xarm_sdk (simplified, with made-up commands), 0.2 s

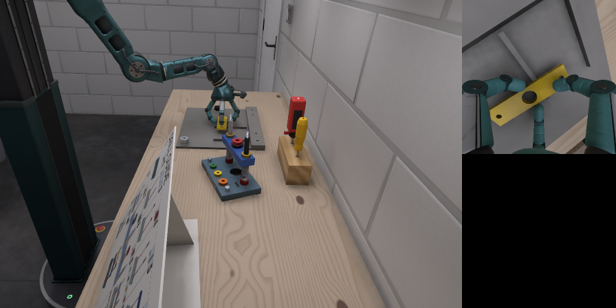R 531 120 25, -2 -31 -95, -89 -43 16, 50, tips 0 -33 138, 28 16 138, -29 17 138. Base. Camera 499 -1008 547, 6 86 -51, 100 -4 4
arm.set_servo_cartesian([531.0, 120.1, 24.7, 170.6, -15.3, -61.9])
arm.set_gripper_position(285)
arm.move_thumb(0.0, -32.9, 137.7)
arm.move_index(28.5, 16.5, 137.6)
arm.move_middle(-29.0, 16.8, 137.9)
base.move(0.0, 0.0, 0.0)

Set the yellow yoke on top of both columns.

arm.set_servo_cartesian([531.1, 120.2, 19.6, 170.8, -15.3, -61.9])
arm.set_gripper_position(284)
arm.move_thumb(0.0, -33.0, 137.6)
arm.move_index(27.9, 16.7, 137.8)
arm.move_middle(-29.2, 16.7, 137.8)
base.move(0.2, 0.0, 0.0)
